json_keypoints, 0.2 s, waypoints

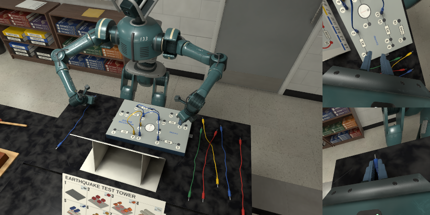R 276 -268 816, -79 2 -61, 3 100 0, 11. L 465 378 994, -16 -25 -96, -82 57 -1, 26. Base. Camera 1206 442 1883, -66 -16 -73, -26 97 2
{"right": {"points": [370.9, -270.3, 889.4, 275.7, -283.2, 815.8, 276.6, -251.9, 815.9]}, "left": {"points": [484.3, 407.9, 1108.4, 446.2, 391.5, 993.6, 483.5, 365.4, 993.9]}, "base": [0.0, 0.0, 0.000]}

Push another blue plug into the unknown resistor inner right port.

{"right": {"points": [370.9, -256.3, 925.4, 279.7, -265.1, 847.2, 279.8, -244.9, 847.5]}, "left": {"points": [484.4, 407.9, 1108.6, 446.3, 391.5, 993.7, 483.6, 365.4, 994.1]}, "base": [0.1, 0.0, 0.000]}
